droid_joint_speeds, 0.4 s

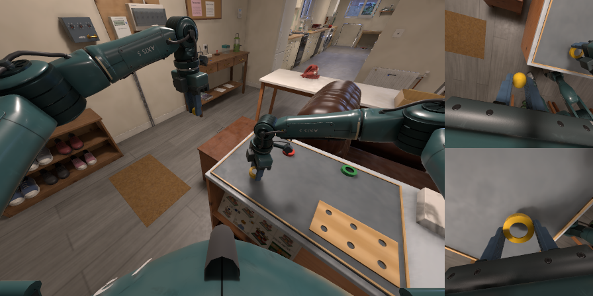R joints 94 31 -112 93 -88 70 -34, 479 -131 889, 1 0 -100, -99 -10 -1, 52. L joints 101 15 -86 59 -84 100 6, 571 92 1103, 1 -3 -100, -64 -77 2, 23. Torso joints 413. Base. Camera 113 0 1347, 74 0 -67, 0 -100 0

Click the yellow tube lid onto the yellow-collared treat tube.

[0.42, 0.33, 0.15, -0.06, 0.35, 0.42, -0.96, 0.61, 0.00, 0.00, 0.00, -0.01, 0.00, 0.00, 0.00, 1.00, -0.003, 0.000, 0.000, 0.000]
